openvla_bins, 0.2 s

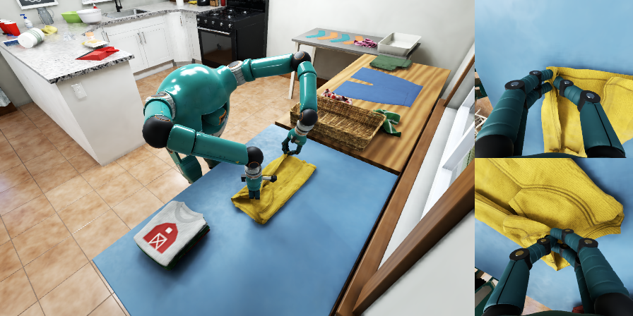R 71 147 947, 9 64 77, -6 77 -63, 0, tips 0 -2 145, 12 3 147, -12 -2 145. L 255 -31 1162, -18 59 79, 71 63 -31, 0, tips 0 7 147, 12 -9 148, -12 -9 147. Base. Camera 1574, -3 -75 -66

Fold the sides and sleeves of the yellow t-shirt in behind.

130 133 131 132 135 143 0 128 128 128 128 128 128 128 128 128 129 130 128 129 128 128 0 128 128 128 128 128 128 128 128 128 128 128 128
